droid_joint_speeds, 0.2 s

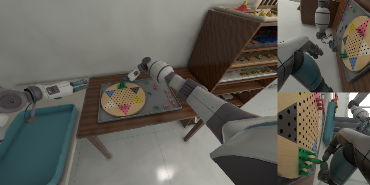R joints 75 33 -45 49 121 -79 -158, 887 -228 100, 60 60 -53, -68 73 5, 0, tips 25 42 133, 27 69 136, 9 56 78. L joints 63 52 -42 115 80 -40 -67, 730 112 266, 72 -24 -66, 12 97 -22, 119, tips 21 14 152, 30 -130 154, 6 -130 154. Torso joints 481. Base. Camera 187 -35 684, 62 -30 -72, -44 -90 0

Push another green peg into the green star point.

[-0.02, -0.08, 0.03, -0.18, 0.04, -0.07, -0.08, 1.00, 0.000, 0.000, 0.000, 0.000, 0.000, 0.000, 0.000, 0.000, 0.000, 0.00, 0.00, 0.00, -0.01, 0.00, 0.00, 0.00, 0.00, 0.000, 0.000, 0.000, 0.000, 0.000, 0.000, 0.000, 0.000, 0.000, 0.000, 0.000, 0.000, 0.00]
